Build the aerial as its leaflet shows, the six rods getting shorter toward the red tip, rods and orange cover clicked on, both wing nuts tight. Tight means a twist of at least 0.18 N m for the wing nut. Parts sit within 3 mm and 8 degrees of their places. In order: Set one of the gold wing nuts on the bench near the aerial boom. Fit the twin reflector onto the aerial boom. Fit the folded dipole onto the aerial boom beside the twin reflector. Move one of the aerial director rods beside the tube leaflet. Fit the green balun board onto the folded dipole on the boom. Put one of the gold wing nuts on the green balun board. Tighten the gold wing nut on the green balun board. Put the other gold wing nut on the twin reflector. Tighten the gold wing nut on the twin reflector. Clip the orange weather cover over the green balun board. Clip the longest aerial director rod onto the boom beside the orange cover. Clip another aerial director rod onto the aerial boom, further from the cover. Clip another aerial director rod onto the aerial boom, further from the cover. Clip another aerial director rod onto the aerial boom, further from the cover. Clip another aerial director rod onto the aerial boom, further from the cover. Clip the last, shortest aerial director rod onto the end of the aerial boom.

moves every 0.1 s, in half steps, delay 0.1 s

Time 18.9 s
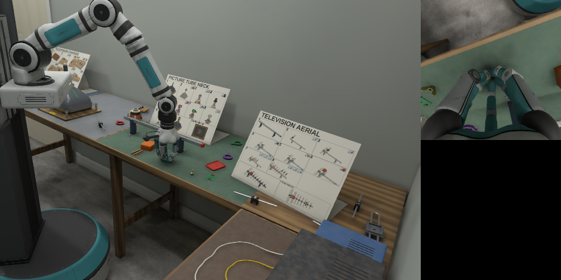C524 R462664566500600500531500595010t500491647i512496649m508513647r492513647l488496649e403518569

Rt500493500i506498499m505505500r495505500l495498499
Rt500490500i507498499m508508500r492508500l493498499
Rt500488500i509497499m508509500r492509500l491497499
Rt500490499i508497499l492497499
Rt500494500m502503501
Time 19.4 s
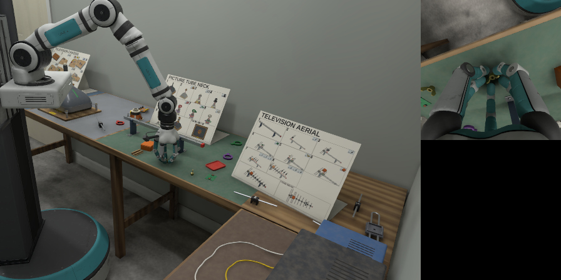C524 R462665567500600500531500595035t500478647i521493647m516522646r484522646l479493647e403518569

Rt500497500i503499500m500500501r500500501
Rm499498500
Rm498498499r502497500
Rm498498499
hold
hold
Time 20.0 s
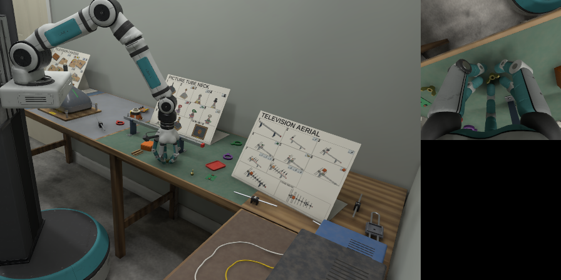C524 R462664566500600500531500595035t500475647i524492646m515521646r485521647l476492646e403518569

R498478499
R498462499
R498472499
hold
hold
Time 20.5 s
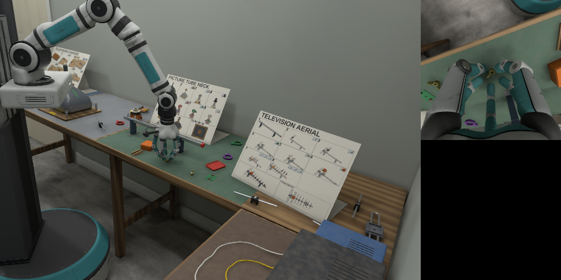C524 R462659567500600500531500595034t500475647i524492646m515520646r485521646l476492646e401515569

hold
hold
Rt500497501i505499502m502502501r498502501l495499502
Rt500481505i520494505m511515505r489515505l480494505
Rt500461506i559481501m525534506r476533506l441481501
Rt500447501i578474486m533546501r470542501l422475486
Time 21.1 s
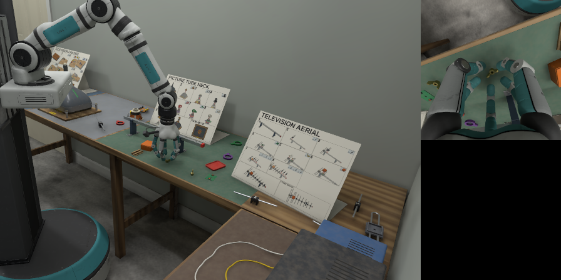C524 R462660567500600500531500595052t500465650i534489650m520527649r480528650l466489650e401515569

Rt500454495i562480484m529540495r471539495l438480484
Rt500470494i534489484
Ri513496491l487496491
Rm503504498l491497492
Ri504498496l492497493
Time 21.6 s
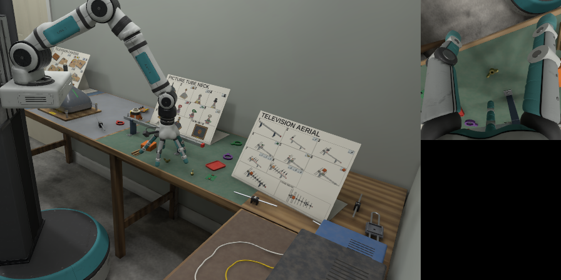C524 R462660567500600500531500595158t500410647i606466635m552572647r447572647l393466635e401515569

R498494499t500503500i507498494m499498500r501499500
R499472502t500507500m497495500r504496500
R500448506t500510499m495493500r505493500
R502426515t500510500m494492500r506492500
R504414528500502500500t500509500m494492500r506492500
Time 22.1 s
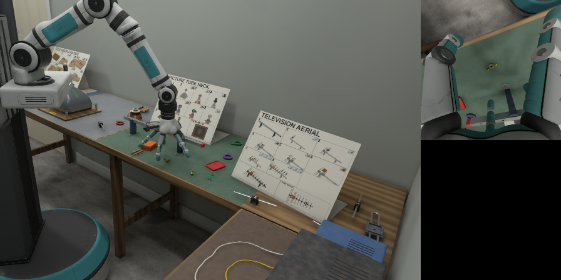C524 R463649568500600500531500595145t500420647i612464630m548565647r452565647l387463629e397508570

R506412542500504500500t500507500m494491500r507491500
R508416550499506502500t500506500m493491500r507491500
R510422557499506502500t500505500m493491500r507491500
R513426562502506501500t500506500m493491500r506491500
R514426565502506501500t500507500m493491500r506491500
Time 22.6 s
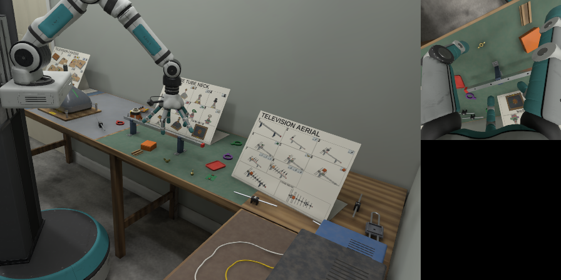C524 R465629581500600499536500593120t500429647i612464630m539554647r461554647l387463629e389500576

R514426565500506500500t500508500m493491500r507491500
R512428564500506500500t500508500m493490500r507491500
R512428566502508501500t500508500m493490500r507491500
R512426566502508501500t500508500m493490500r507490500
R512428564500506500500t500508500m493490500r507490500
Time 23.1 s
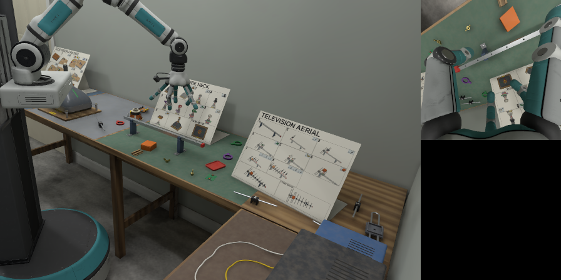C524 R469608600500600500542500591090t500441647i612464630m529540647r471541647l387463629e383495582

R512428564500506500500t500509500m493490500r507490500
R513430562502506501500t500510500m497495500r503495500
R511438553502504501500t500511500m497496500r503495500
R508450542t500511500
R503472524t500508500
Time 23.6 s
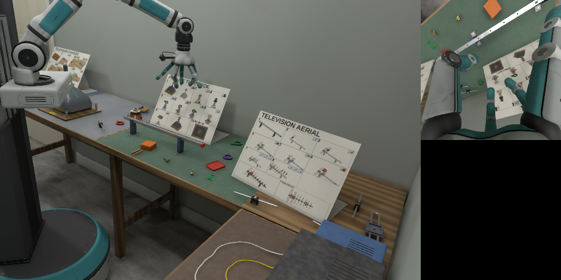C524 R473589618500600500546500589062t500457647i612464630m522530647r478530647l387463629e380495589

R500490506t500504499i500499500m497496499r503496499
Rt500502500i501499499m500499500r501500500
hold
Rt500505499i500501500m499498499r501498499
Rt500503500i500500499m500501500r499501500
R497498495
